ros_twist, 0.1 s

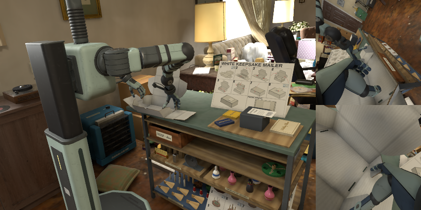R 500 -88 768, -25 14 -96, 97 3 -25, 81, tips 13 -24 96, 13 94 100, 6 112 92, -10 103 94. L 427 102 834, 24 6 -97, -21 98 1, 45, tips 13 -10 104, 17 -68 105, 3 -68 105, -11 -68 102. Base. Camera -503 -949 1283, 68 65 -35, 66 -74 -9

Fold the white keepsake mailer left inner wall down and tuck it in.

right_twist: {linear: {x: 0.000, y: 0.000, z: 0.000}, angular: {x: 0.00, y: 0.00, z: 0.00}}
right_gripper: {position: 0.081}
right_thumb: {thumb_x: 0.000, thumb_y: 0.000, thumb_z: 0.000}
right_index: {index_x: 0.006, index_y: 0.012, index_z: -0.005}
right_middle: {middle_x: -0.008, middle_y: -0.009, middle_z: 0.011}
right_ring: {ring_x: 0.000, ring_y: 0.000, ring_z: 0.000}
left_twist: {linear: {x: 0.000, y: 0.000, z: 0.000}, angular: {x: 0.00, y: 0.00, z: 0.00}}
left_gripper: {position: 0.045}
left_thumb: {thumb_x: 0.000, thumb_y: 0.000, thumb_z: 0.000}
left_index: {index_x: 0.000, index_y: 0.000, index_z: 0.000}
left_middle: {middle_x: 0.000, middle_y: 0.000, middle_z: 0.000}
left_ring: {ring_x: 0.000, ring_y: 0.000, ring_z: 0.000}
cmd_vel: {linear: {x: 0.000, y: 0.000}, angular: {z: 0.00}}
